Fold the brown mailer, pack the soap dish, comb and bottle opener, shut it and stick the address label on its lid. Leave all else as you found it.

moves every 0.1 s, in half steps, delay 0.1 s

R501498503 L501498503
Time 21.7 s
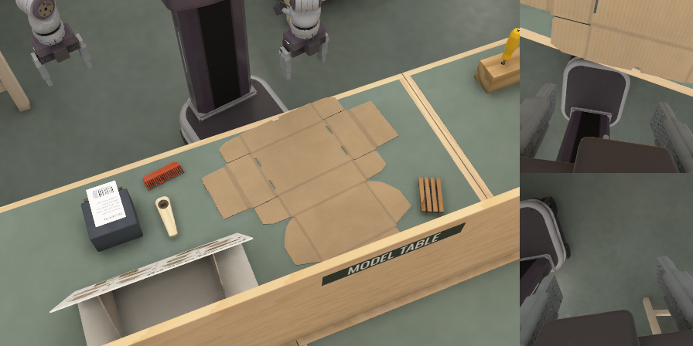C558 R363784497500600500415500448094e394676533 L509795509500600500414500448094e506689558

R501504503 L501504503
R501518503e498520499 L501518503e498520499
R501534503e500536500 L501534503e500536500
R501540503e500544500 L499542502e499544502
R501536503e501542503 L499538502e499540502
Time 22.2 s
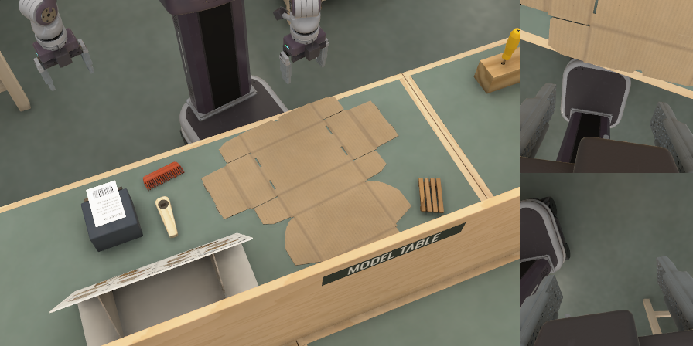C558 R363790497500600500415500448094e394680533 L509801509500600500414500448094e506693558

R501526503e501532503 L501526503e499530502
hold
L501500503
hold
hold
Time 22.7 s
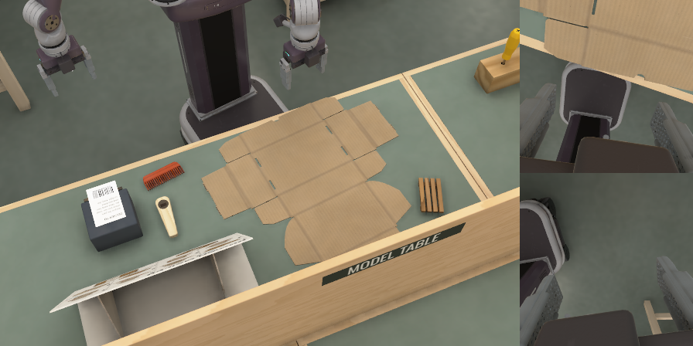C558 R363794497500600500415500448094e394686533 L509805509500600500414500448094e506699558

hold
B502499499
B511494496
B524486491
R500502496 B536479486
B543476484
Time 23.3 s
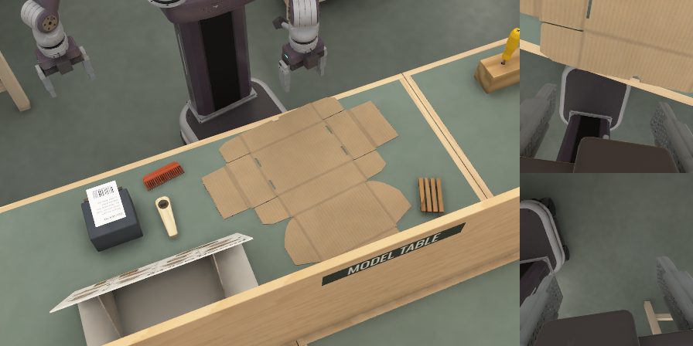C558 R362793495500600499414499449094e393686529 L508805505500600499414500449094e506699552

B541477485
B532482488
B518490493
hold
hold
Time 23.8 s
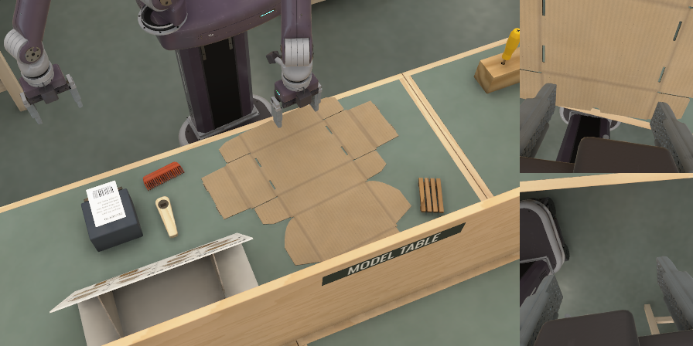C558 R357795476500600501412500453094e390686512 L504806478500600501411500454094e504699529

hold
hold
hold
hold
hold
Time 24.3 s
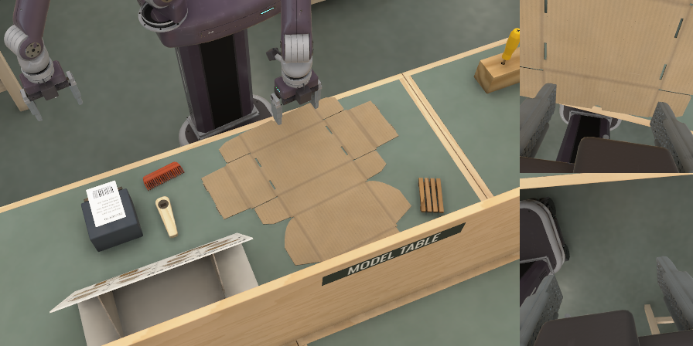C558 R357794477500600500412500453094e390686511 L504806480500600500411500454094e504699529

hold
hold
hold
R548514486497500503460 L543522497487500499460
R595530472494500504460 L587544495476500496460
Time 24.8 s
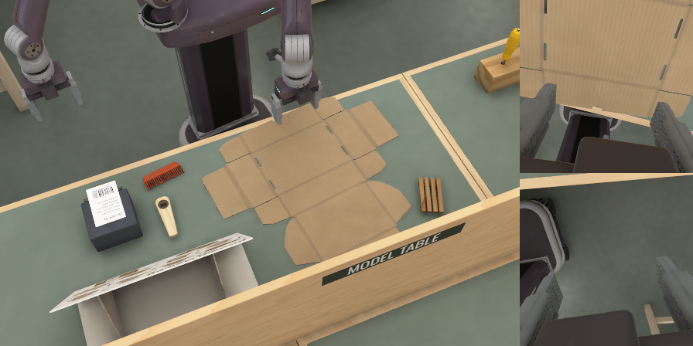C558 R357794477500600500412500453094e390686511 L504806480500600500411500454094e504699529

R619536467491498505460 L611554501470498493460
R619534467489496504460 L611552505467498490460
R617536466488494501460 L609546511469498486464
R610536467487494499476 L607540516470498483500
R587528475488494497500 L584528517479498484500
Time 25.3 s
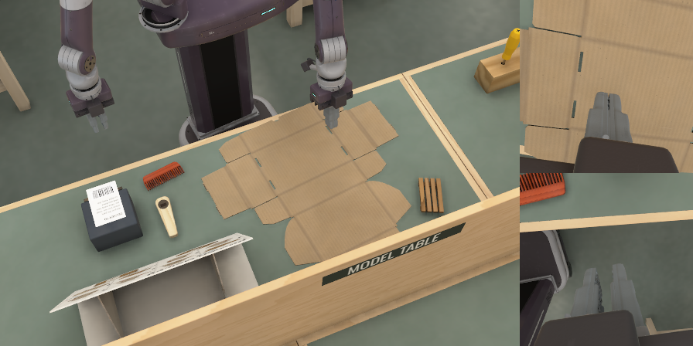C558 R385803468495600493413492451013e403687505 L530818479506597476412494453000e518704529

R562518483490496498500 L563518517484500486500
R549512487492498499500 L554512517488498488500
R546512490493498497500 L551512518490498489500
R549514487493496497500 L550516520488498488500
R571522477488496497500 L567522527481500483500
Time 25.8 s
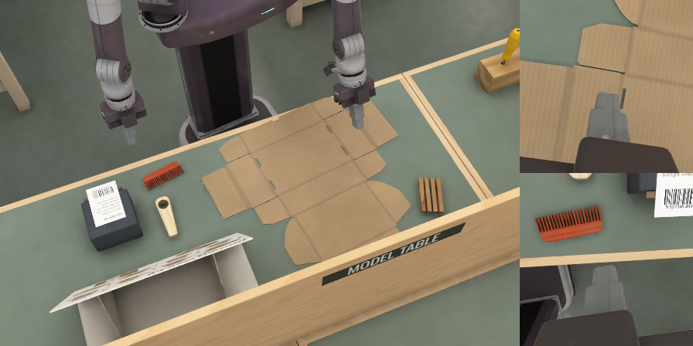C558 R402809462497599485414489449000e410690500 L547824483517591462412496453000e526709532

R594528469485496495500 L582528538476500481500
R608532469484496493500e558528467 L561520531482500486500
R613530466480496491500e564532469 L526506516
R618530464480498487500
R617532466479498482500 L497498501
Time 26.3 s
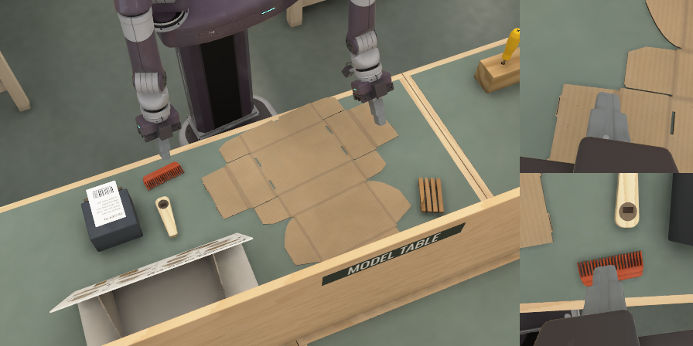C558 R425817454501596472416486448000e423696492 L561829488526582449411500454000e536715535

R621534463478500480500
R626534461479502473500
R629534460479504469500
R627534464480506465500
R587522477485504474500
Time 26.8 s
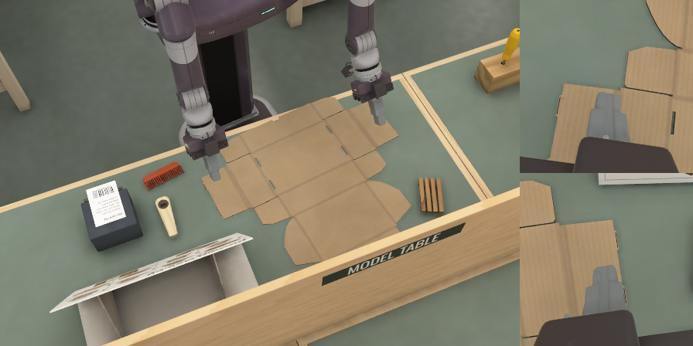C558 R457826443518587455413493452000e441709486 L561829488527582450411500453000e536715534

hold
R504498500
hold
hold
hold
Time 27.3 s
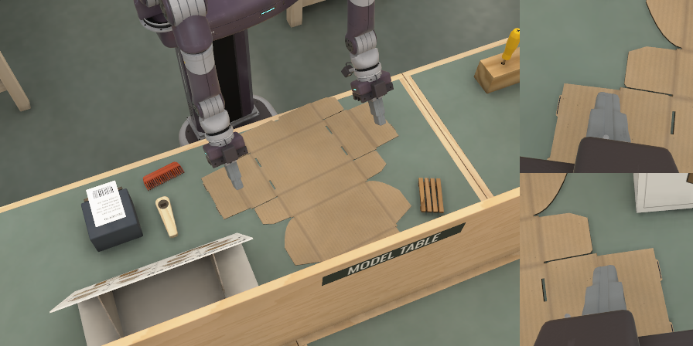C558 R468829440526582449411499453000e446715484 L561829488527582450411500453000e536715535

hold
hold
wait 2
R497496503
hold
hold
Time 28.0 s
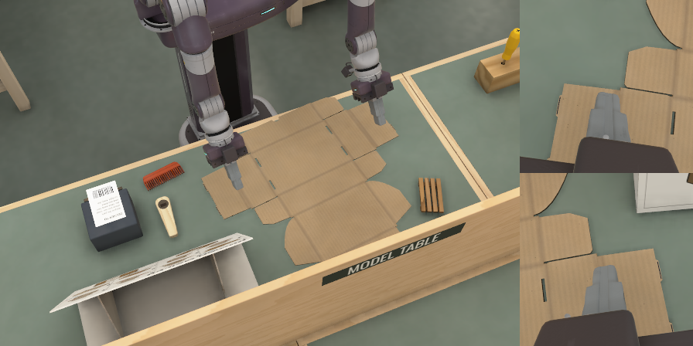C558 R468829440526582449412499453000e446715484 L561829488527582450411500453000e536715535

hold
R517518466 L513518471
R536536433 L526538440
R542546418500498500500 L533550425500498500500
R538546423 L530548430
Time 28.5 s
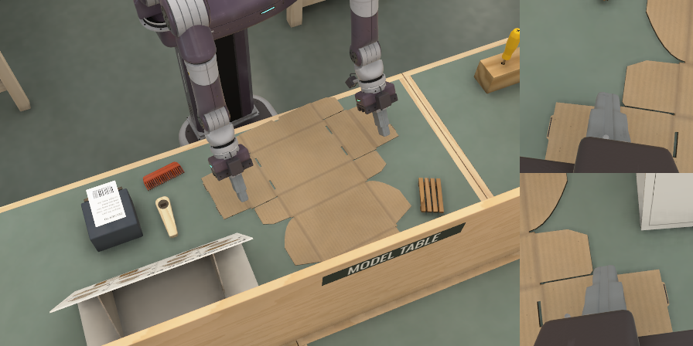C558 R472834431526582449412499453000e448720481 L565835480527582450412500453000e537721531

R523538453 L516538459
R511528485 L503528488
R504516500 L497518501
R503510503 L496510500
R503508503 L496506498
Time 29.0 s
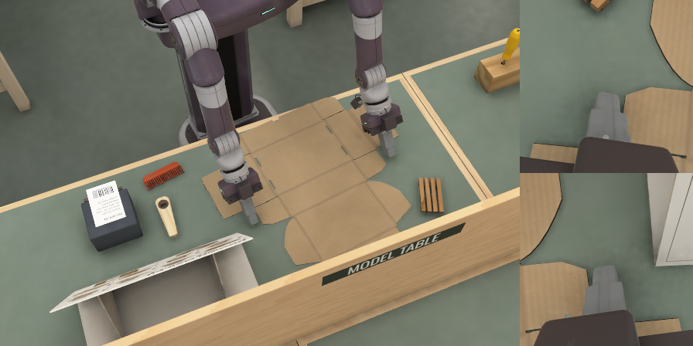C558 R477843422527582449412499453000e450732477 L567844472527582450412500453000e539732526

R504506502 L496506498
R503506503 L496506500
R503508503 L494508499
R507510505 L490508498
R510510507 L486508496
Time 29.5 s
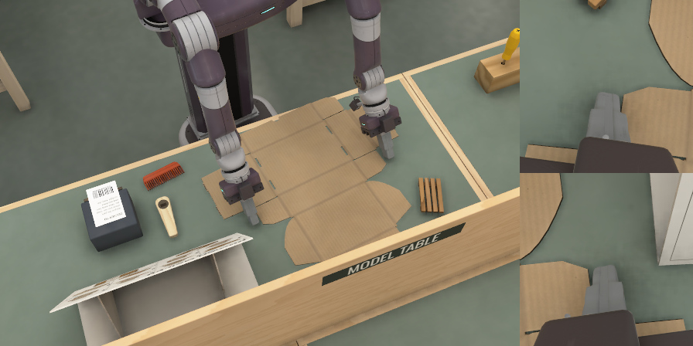C558 R477844422527581448412499453000e451733476 L567844472528581449412500452000e538734525

R514510508 L485508494
R516510509 L487508494
R512510507 L492508494
L493508495
hold
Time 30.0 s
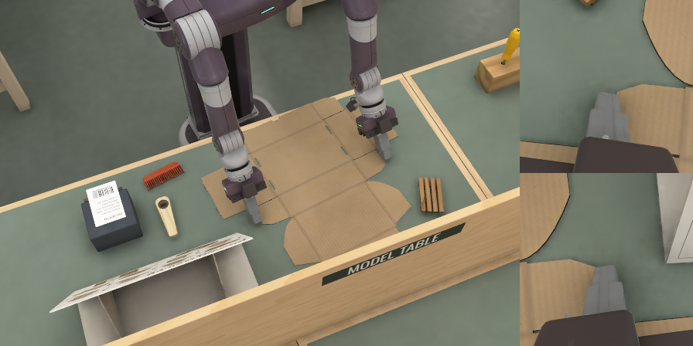C558 R479844423526581448412499453000e452733477 L565844471528582450412501452000e537734524

hold
R507498503 L495498496
R507486505 L493486495
R508472506 L491470496
R511460509 L486460498
R516456514 L480456496
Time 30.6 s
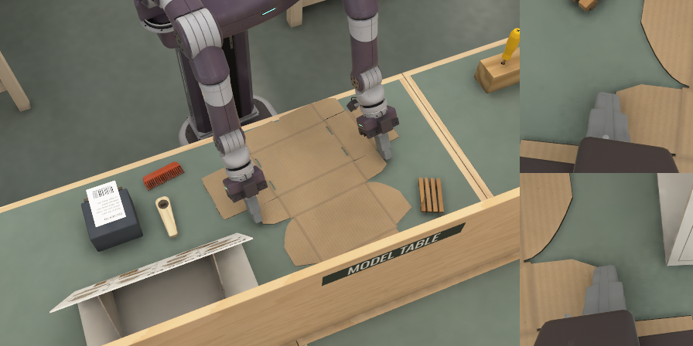C558 R480842423526582449412499453000e452731478 L565842470528582450412501452000e536731525

R523456517 L476456490
R536456522 L464454482
R547460527 L453458473
R558482532 L443482466
R565508535503498497500 L438508462498500504500
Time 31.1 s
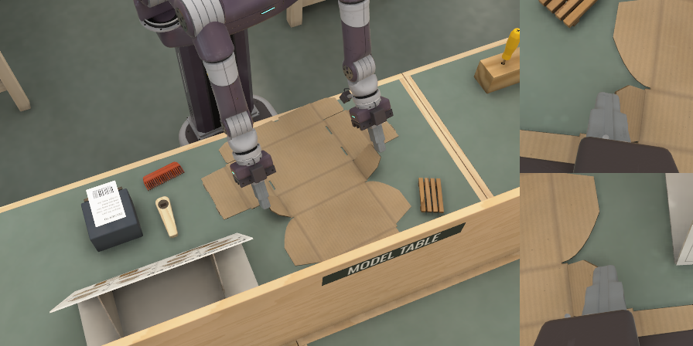C558 R486829427526582448412499453000e455720484 L558830467528582450412501452000e530721525

R571524533507498490500 L436524457493500510500
R566522533510500482500 L438522462490502518500
R554526537511500481500 L442526473489502519500
R543532532508500482500 L451530478490500518500
R533538523507498484500 L463536484491500516500
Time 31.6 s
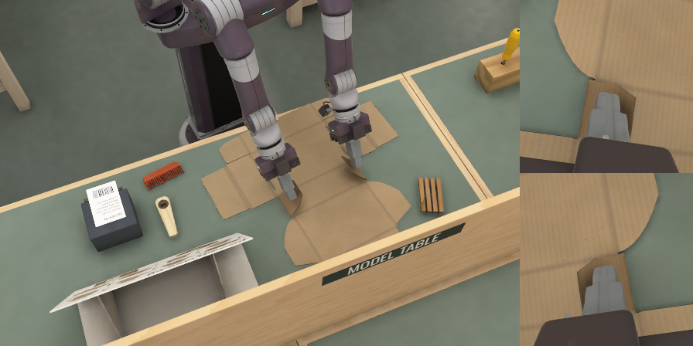C558 R503834435534582454412510453000e464725487 L542835458520582446412490453000e522726521

R524538515508500486500 L474538489493502512500
R512524507506500492500 L485526494494500508500
R500500504 L495500502499500502500
R482464507501498507500 L503462519508502497500
R462430512502498516500 L510430537514502493500
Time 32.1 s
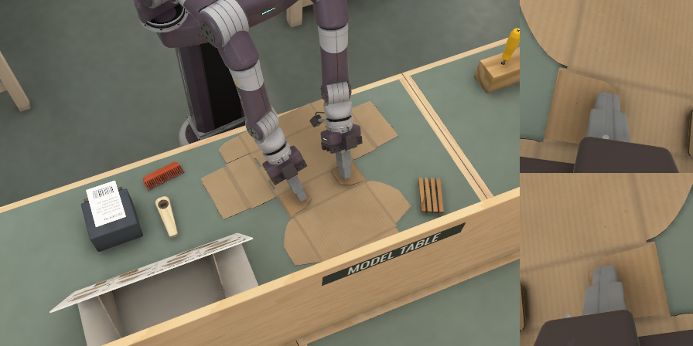C558 R508841438542580458414521454000e465732486 L536842455513580442414480453000e522733519

R440436526504498517500 L511436566516502494500
R421462540506498516500 L506462590517502496500
R411482548508498517500 L506482601518502499500
R407488549509498515500 L506490605517500501500
R406496550509500515500 L506496605517500501500
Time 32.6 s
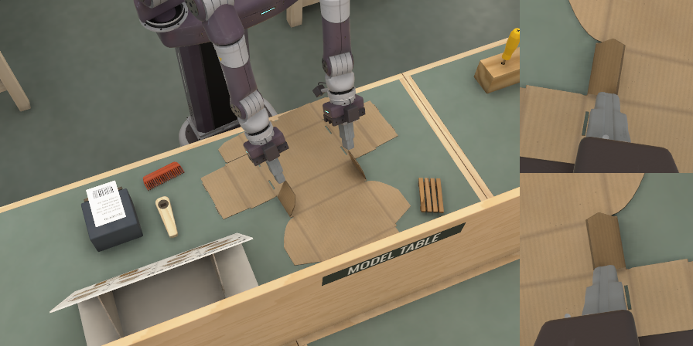C558 R492829446531587462413511453000e458716490 L539830473515587453412489453000e522716527

R405500552509500515500 L505502609517500501500
R405508552511500516500 L505510609517502501500
R407516553511500514500 L505516607519502502500
R407520553511500514500 L505520607519500502500
R410524550511500516500 L504524605519500502500
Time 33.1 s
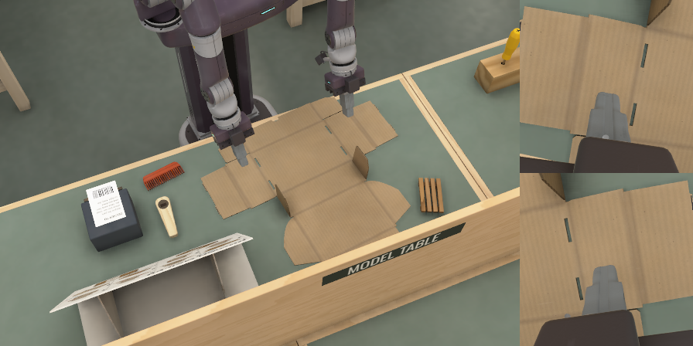C558 R468831460521593470412505453000e449710491 L540831500513593466412495453000e526710535

R423536541510500513500 L506534586515500500500
R443546525507500510500 L508546562513500501500
R469546511504500506500 L505546533
R491536505 L501538512
R500522504 L497524501
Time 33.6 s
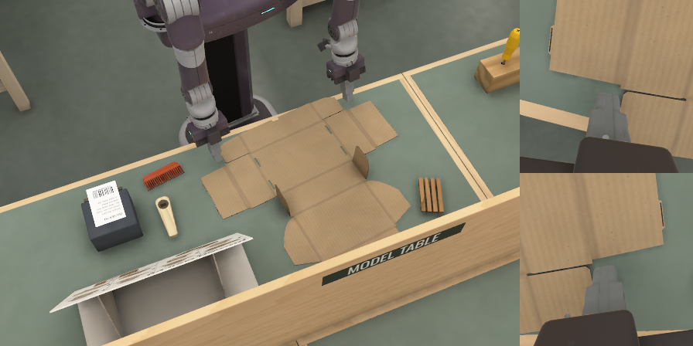C558 R452841468513597477412500453000e443716486 L542841519512597477412499453000e533716537

R502510505 L496512500
R501506503 L496506500
R501506503 L496504500
R503508503 L496506500
R505506504 L496506500
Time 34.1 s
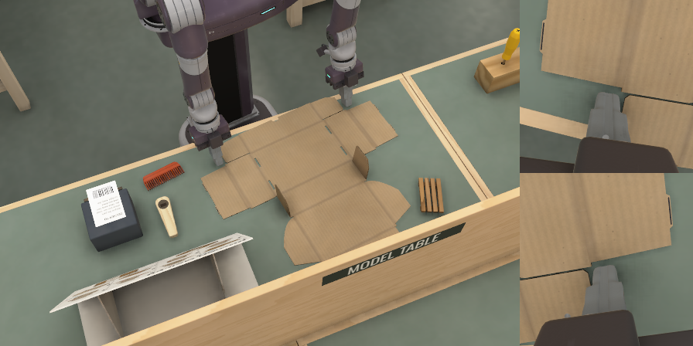C558 R452845469512597477412500453000e445720485 L542845518512597477412500453000e533720535

R506506507 L493506497
R509506508 L489508495
R514506508 L485508494
R514506508 L485508494
L490508493
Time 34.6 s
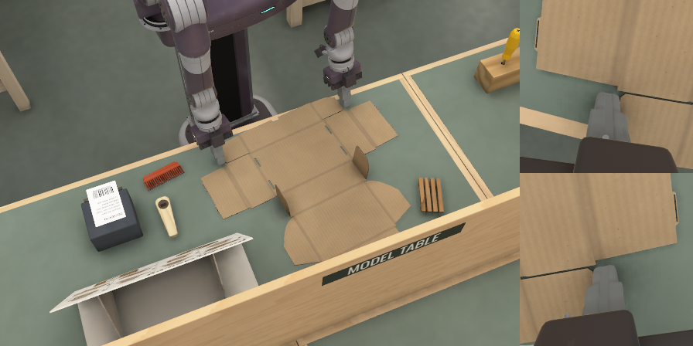C558 R453845470512597477412499453000e446720485 L540845518513597477412501453000e532721534

hold
hold
R505494502 L493496495
R505482504 L491484496
R507470505 L489470495
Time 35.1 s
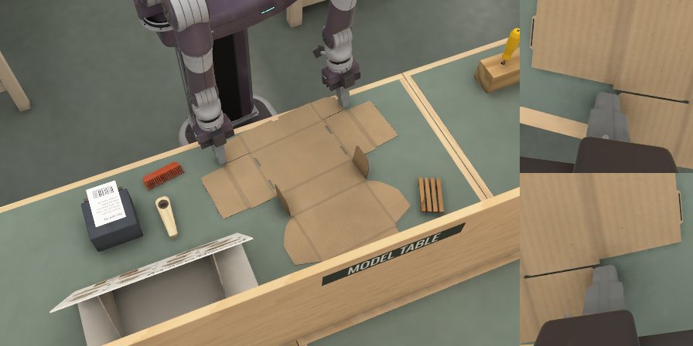C558 R454845470511597477412499453000e447720486 L540845518513597478412501453000e531720534

R510462511 L485462495
R518458514 L479456493
R525456518 L474456489
R536456522 L463456479
R549462528 L451460472
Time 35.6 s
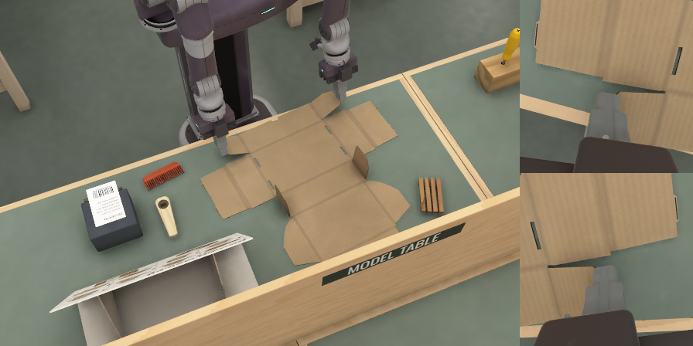C558 R457835472511597476412499453000e448711492 L536835516513597478412501453000e526711536

R560482537502500496500 L437480468498500504500
R567502540503500493500 L430500465498500505500
R564516539506500487500 L431516463493500510500
R561522535510500482500 L436522466488500517500
R552530531510498482500 L447530472489500519500
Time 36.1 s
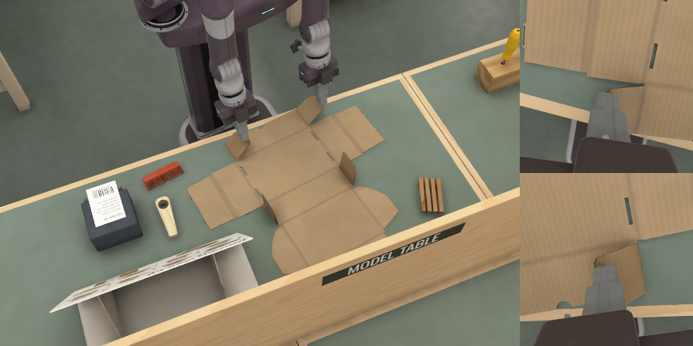C558 R472832480515596478412503453000e457708500 L521832508510597476412497453000e513708534

R541536527509498484500 L455536478490500518500
R531540520509500484500 L469540482491500516500
R520540513508500486500 L477538488492500514500
R509524508505500489500 L488524497494500508500
R502502505 L495502502
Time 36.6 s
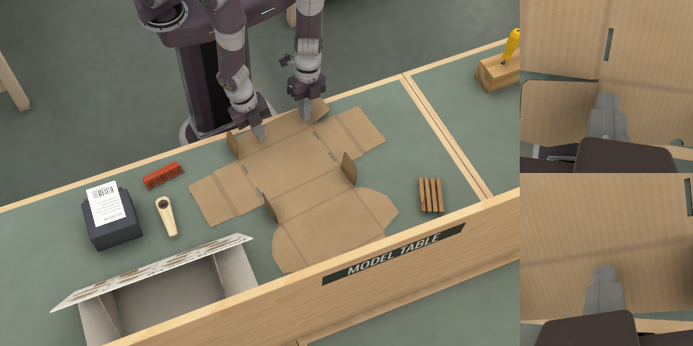C558 R482842486528595486413518453000e463718498 L511842502496595469414481453000e512718529

R498468504 L500468504
R497440501 L501440503
R498426499 L504426502
R492432503499500502500 L503430499500506500500
R475472522500500504500 L501460478497536497500
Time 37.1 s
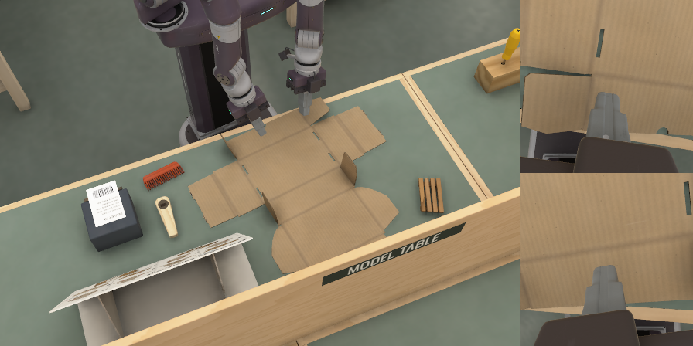C558 R482833486530594487414521454000e459710500 L511833503495594468414479453000e512710533

R457514544500500509500 L498494455492566492500
R445536557499498513500e513526510 L496512444490580489500
R441536555497498516500e519528511 L496514444490584489500e513512475
R429526537494498515500 L495512446489584491500
R426516515489500510500 L496512448489586491500
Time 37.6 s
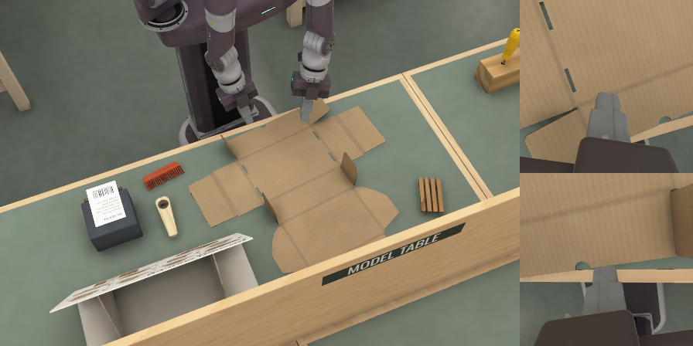C558 R472834496522596486413513453000e460710504 L510830492483593468401484507000e516709528

R451504503491500505500 L495512447489586491500
R480502500 L495514447490584489500
L496514448488584488500
L499512454489580491500
L501506472494550493500
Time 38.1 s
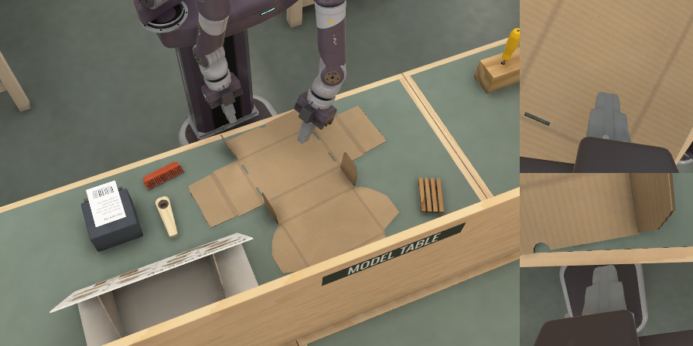C558 R461837498518597481413507452000e458712503 L508834477469593478434496575000e520717518

L501502492497518497500
hold
L498498504
R499498502
hold
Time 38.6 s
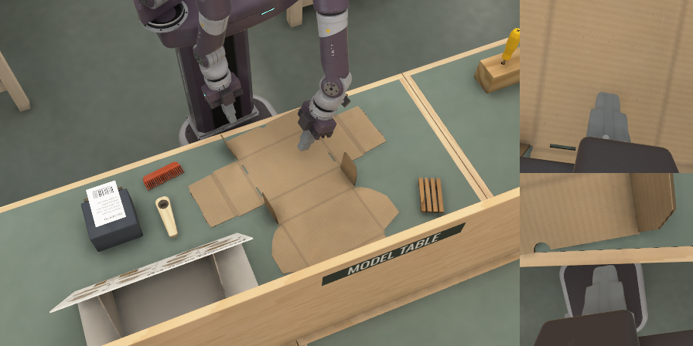C558 R461837498518597481413507452000e458712503 L508835474467593483453500588000e520720516

R481494488497500501540 L499476502
R449486462496500505540 L499434502
R425482441495500507540 L505422513500486500500
R419480432493500506540 L517446536503460499500
R436478422488500501527 L530476557504436500500
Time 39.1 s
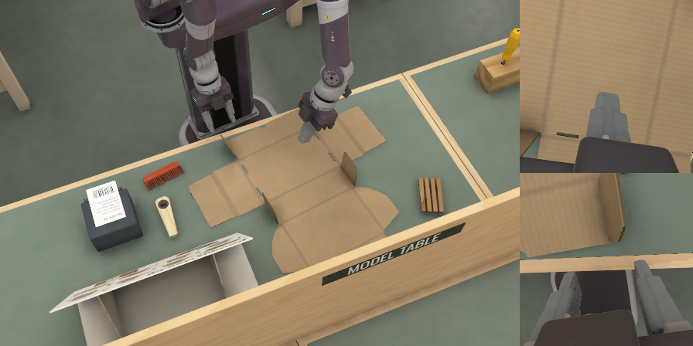C558 R452834491515597479413504452058e448710497 L509825475468593481449500586000e520711520

R465476406480500496500 L538492569507424499500
R497470396475500491500 L541500575509422500500
R521464398476500490500 L542502578509420500500
R537458405481498489500 L542502578508420497500
R544460414482494490500 L542500579508420497500
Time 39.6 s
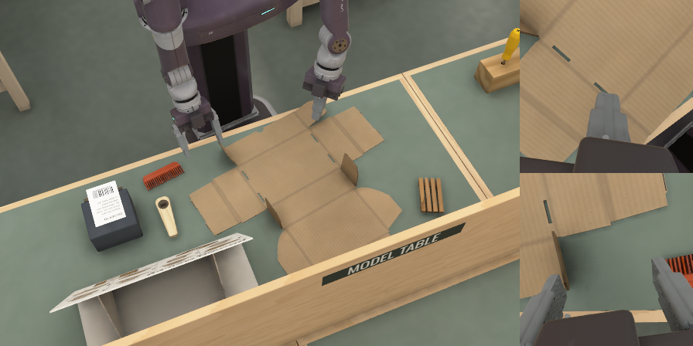C558 R445828467520591465413500451085e433706491 L519822491485594470407497537000e521702532

R552470442487474494500 L542500579508418497500
R563484480495444502500 L542500579507418499500
R570494504499424506500 L534512572507428499500
R571498513501418507500 L527532558505444498500
R569500517502418505500 L518554534505464498500
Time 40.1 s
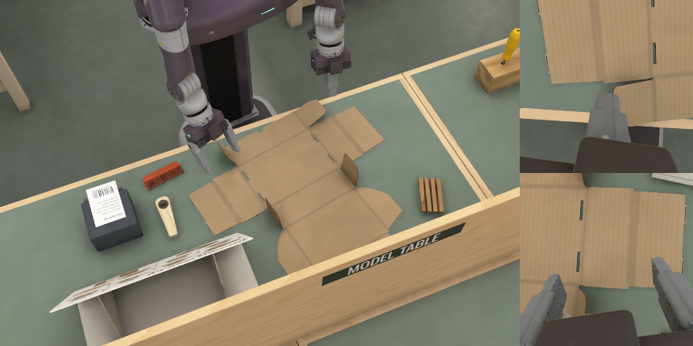C558 R460822455534588468435497424085e435704489 L530823511508596474406499466000e516703550

R568500519504418506500 L508570512503484499500
R567500516503420508500 L502568501
R561500516501424507500 L500552496
R558500517502426505500 L499534493
R558498517502424505500 L500516496
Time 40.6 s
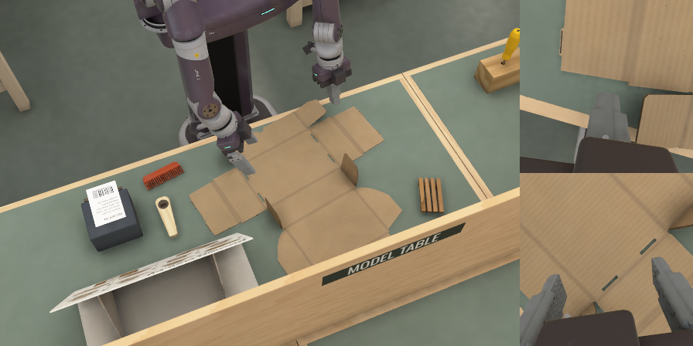C558 R478822458541591499503497400085e444705483 L532839514512597478413500451000e515720554

R551512514501430507500
R529548508500456504500 L499498502
R510580507502482501500
R498586504
R497574501
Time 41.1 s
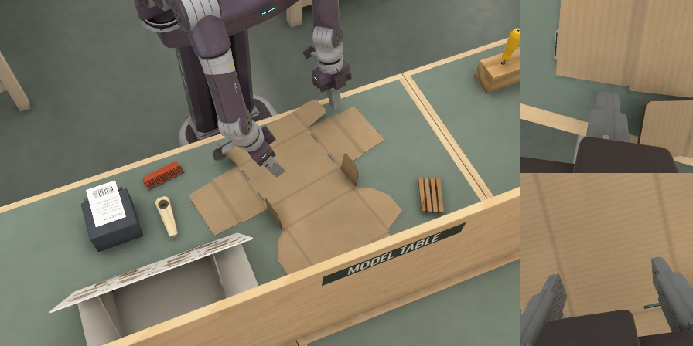C558 R489831460532593519549500413085e454717479 L532841513512597478413500451000e516722553

R497550501
R497530503
R497516501
R498510499
R500506500
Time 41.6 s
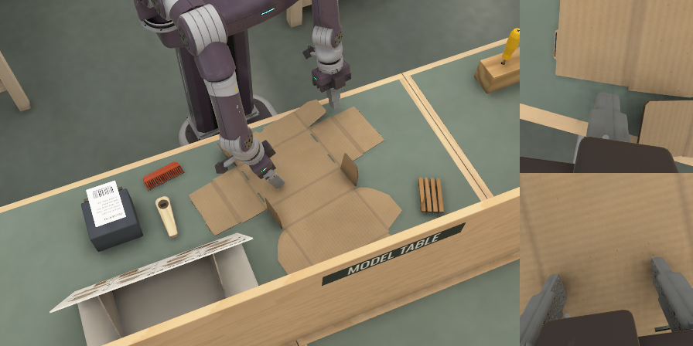C558 R488844460533593519549500413085e456727475 L532841513513597478413500451000e515722553

R499510502
R499516502
R499522502
hold
hold
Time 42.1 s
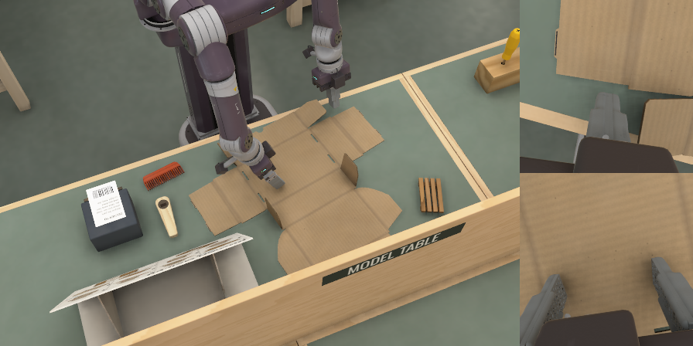C558 R488844460533593518549500413085e456728475 L532841514513597477413500452000e516722552

hold
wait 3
L500500496
hold
hold
L489498491
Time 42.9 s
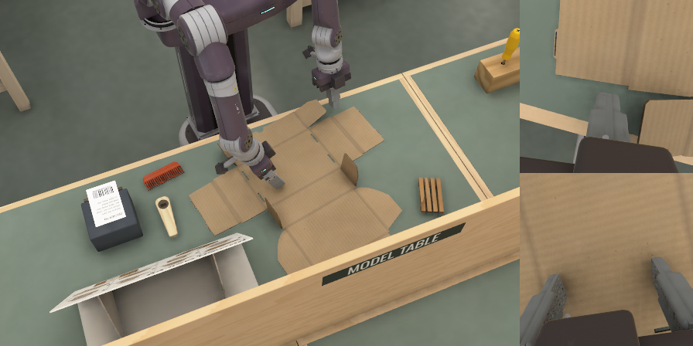C558 R488844460533593518549500413085e456728475 L532841513513597477413500452000e516722552

L479496484
L480484487
L483470488
L480462485
L473460482
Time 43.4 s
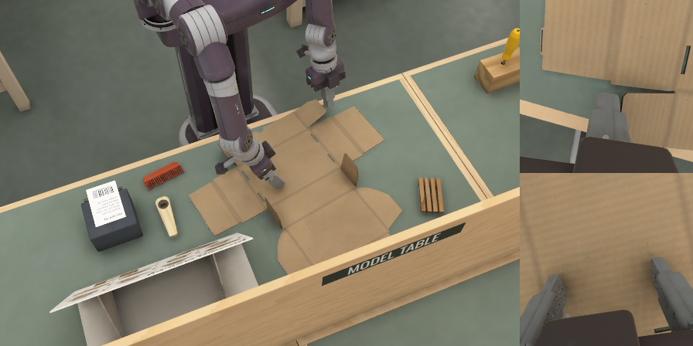C558 R488844460533593518549500413085e456728475 L528837511513597477413500451000e513719552

L461460474
Re503516499 L450468469e475466476
L441490465500500504500e474486469
L439512465496500509500
L443526466493500512500
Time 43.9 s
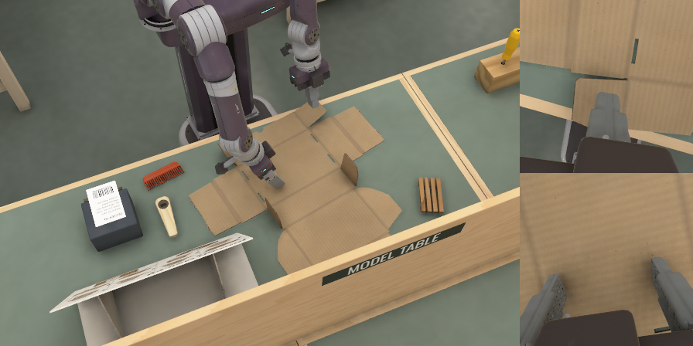C558 R488844460533593518549500413085e456729475 L515830504512597477413499451000e507711548

R499522502 L447532470491500516500
L455536474491500516500
L464538478491500516500
L472540484492502514500
L481538488494502513500
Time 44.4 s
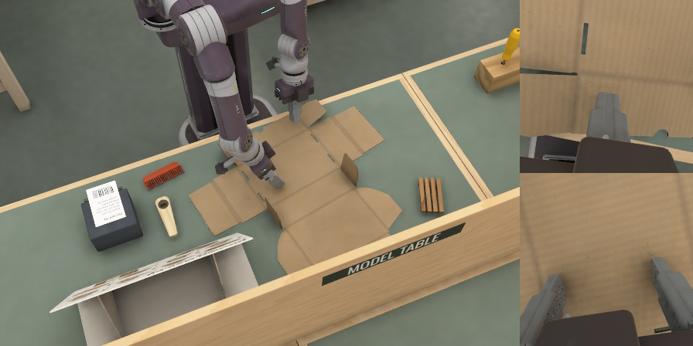C558 R488844460533593518549500413085e456728475 L503838498500595470414485452000e504719543

L491524492496500509500
L499502497
L513460506
L526424511
R499522502499500502500 L530406515
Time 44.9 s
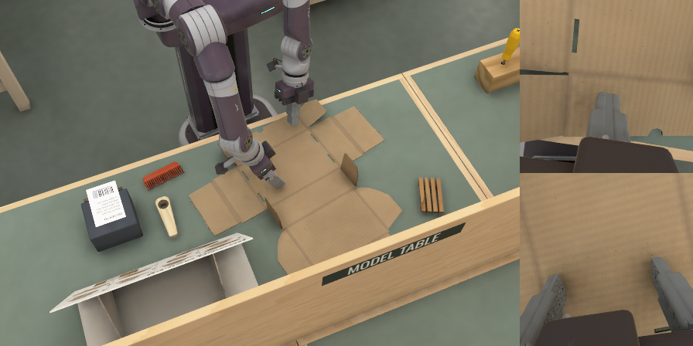C558 R488844460533593518549500413085e456729475 L503837498495595468415479452000e505720542

L530410515
L520442509
hold
hold
hold
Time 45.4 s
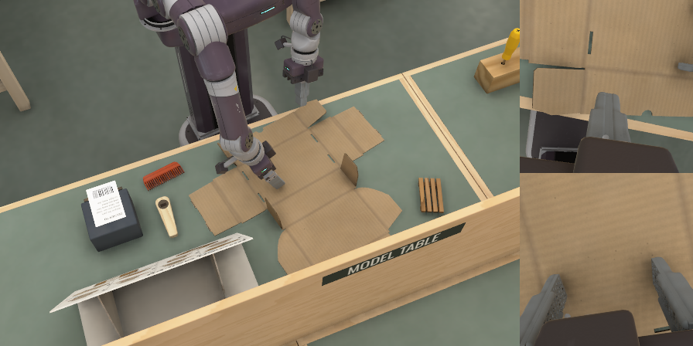C558 R488844460533593518549500413085e456728475 L508822501495595468415479452000e508703544

hold
hold
hold
L502500496
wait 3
L539506521507496488500
L576512546515492476500
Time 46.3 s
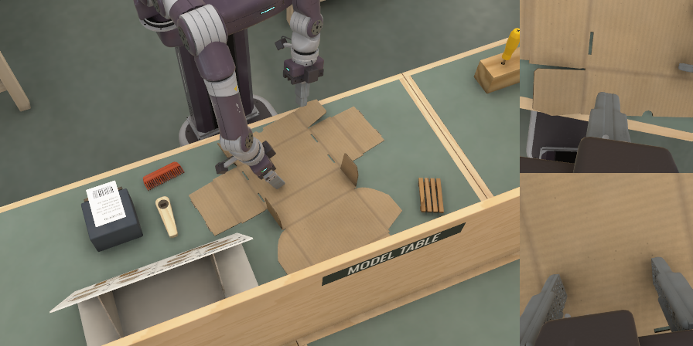C558 R488844460533593518549500413085e456728475 L508822500495595468415479452000e508703543

L587522556516492474500
L577534549513494480500
L556554536508496486500
L534566522
L514562508
